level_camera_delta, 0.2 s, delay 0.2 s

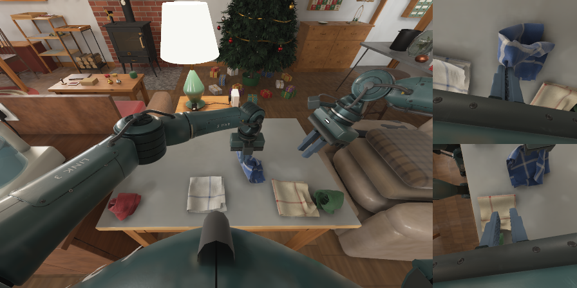R 264 349 321, -34 94 -3, -9 0 100, 18. L 104 477 391, 1 100 0, 100 -1 1, 3. Base. Head 0 45. Camera 1319, 0 71 71, 100 0 0

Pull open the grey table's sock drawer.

R500500500 L501443497500500501501 B500500500
